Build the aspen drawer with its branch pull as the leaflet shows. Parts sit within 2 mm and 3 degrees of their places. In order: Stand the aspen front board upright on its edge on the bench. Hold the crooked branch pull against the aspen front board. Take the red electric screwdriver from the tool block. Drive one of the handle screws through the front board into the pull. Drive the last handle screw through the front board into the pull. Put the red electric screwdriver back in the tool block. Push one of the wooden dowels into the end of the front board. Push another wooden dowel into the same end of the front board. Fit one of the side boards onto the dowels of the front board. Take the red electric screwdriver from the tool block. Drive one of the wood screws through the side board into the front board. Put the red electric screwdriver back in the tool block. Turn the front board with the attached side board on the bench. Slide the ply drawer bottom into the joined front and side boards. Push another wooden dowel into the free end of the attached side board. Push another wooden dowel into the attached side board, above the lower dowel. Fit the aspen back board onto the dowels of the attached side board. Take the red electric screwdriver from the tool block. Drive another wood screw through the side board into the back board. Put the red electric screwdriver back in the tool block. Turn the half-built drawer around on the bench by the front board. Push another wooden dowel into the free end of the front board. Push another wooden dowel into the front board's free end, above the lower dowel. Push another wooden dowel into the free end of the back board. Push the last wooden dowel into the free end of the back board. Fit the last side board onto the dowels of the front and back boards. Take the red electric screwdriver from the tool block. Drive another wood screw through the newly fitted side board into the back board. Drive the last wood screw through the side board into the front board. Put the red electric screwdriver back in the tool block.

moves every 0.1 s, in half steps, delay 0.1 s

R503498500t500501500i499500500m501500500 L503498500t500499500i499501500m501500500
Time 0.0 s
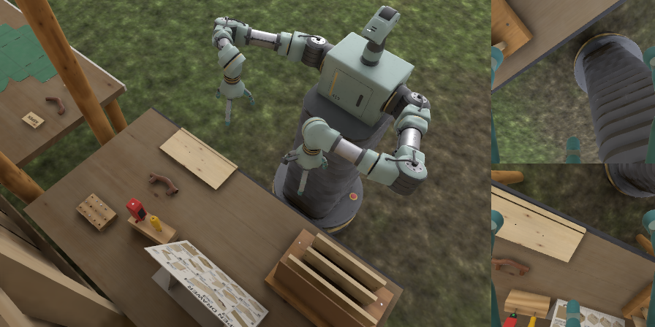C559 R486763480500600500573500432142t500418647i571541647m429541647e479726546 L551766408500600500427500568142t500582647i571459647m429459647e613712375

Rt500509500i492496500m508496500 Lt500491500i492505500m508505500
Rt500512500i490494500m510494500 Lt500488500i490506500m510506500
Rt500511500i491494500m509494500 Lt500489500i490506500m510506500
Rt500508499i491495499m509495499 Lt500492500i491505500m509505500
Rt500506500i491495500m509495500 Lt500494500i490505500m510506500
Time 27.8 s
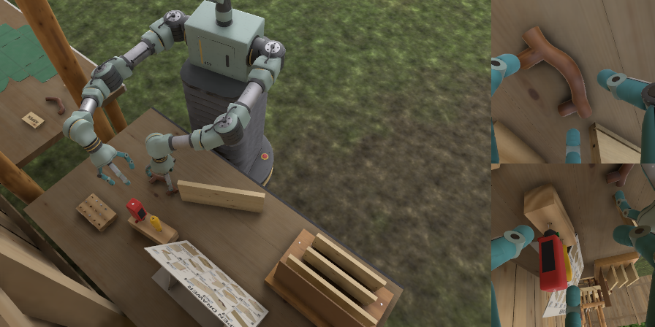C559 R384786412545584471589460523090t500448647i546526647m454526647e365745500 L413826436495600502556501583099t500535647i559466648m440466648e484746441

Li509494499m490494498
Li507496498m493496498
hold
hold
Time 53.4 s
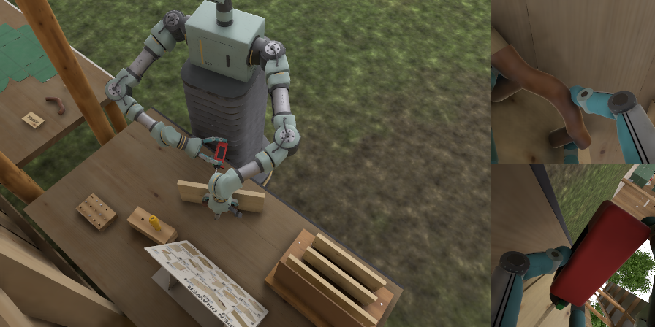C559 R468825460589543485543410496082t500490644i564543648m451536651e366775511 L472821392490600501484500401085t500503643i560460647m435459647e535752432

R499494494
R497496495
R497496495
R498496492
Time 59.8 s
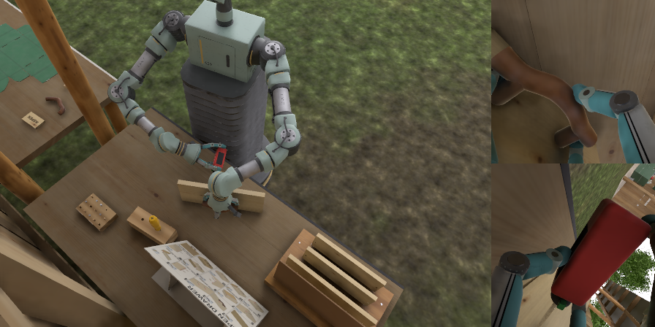C559 R468826452589543485543410497082t500490644i566541647m453537651e369776509 L473821393492600501477499403085t500505645i557458647m433467648e536751432

hold
hold
hold
hold
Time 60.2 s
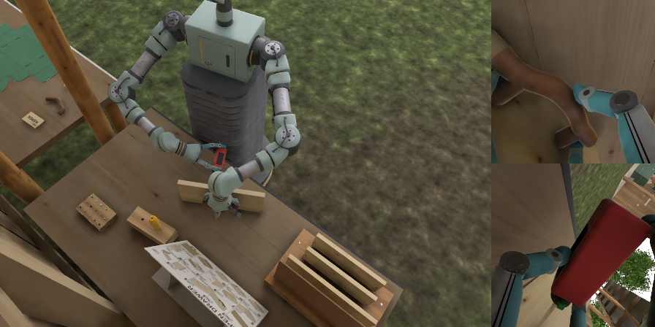C559 R468826452589543484543410497082t500490644i566541647m453537651e369776509 L473821393492600501477499403085t500505645i557458647m433467648e536751432

hold
hold
hold
R496492491
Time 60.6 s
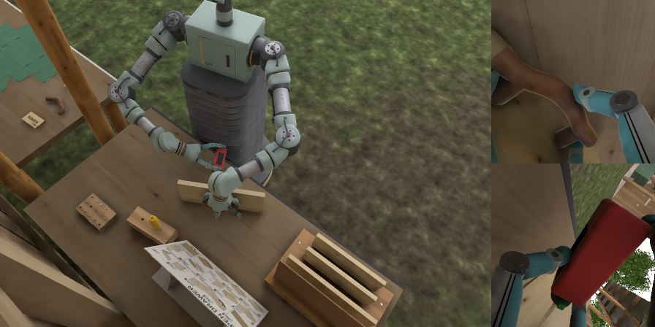C559 R468826452589543484543410497082t500490644i566541647m453537651e369776509 L473821393492600501477499403085t500505645i557458647m433467648e536751432

hold
hold
hold
hold
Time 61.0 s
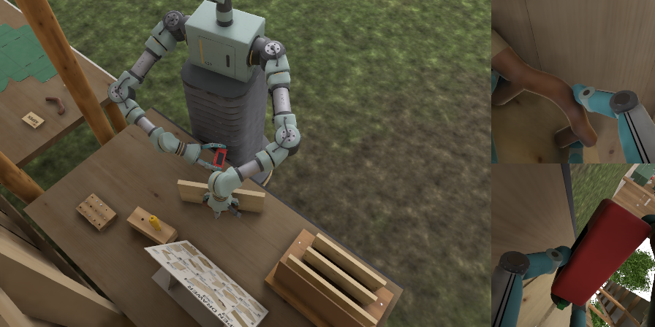C559 R468826452589543485543410496082t500490644i566541647m453537651e369776509 L473821393492600501477499403085t500505645i557458647m433467648e536751432

hold
hold
hold
L498500514
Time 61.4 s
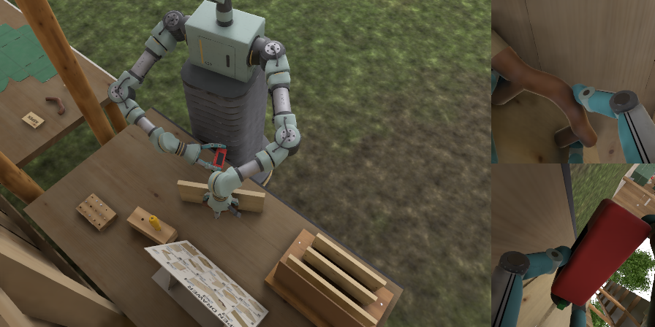C559 R468826452589543485543410496082t500490644i566541647m453537651e369776509 L473821393491600501477499403085t500505645i557458647m433467648e536751432

R496494491
hold
hold
hold
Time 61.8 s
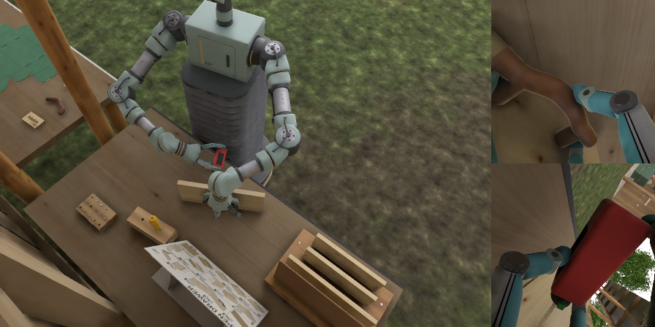C559 R468826452589543485543410496082t500490644i566541647m453537651e369776509 L473821393491600501477499403085t500505645i557458647m433467648e536751432

hold
hold
hold
hold
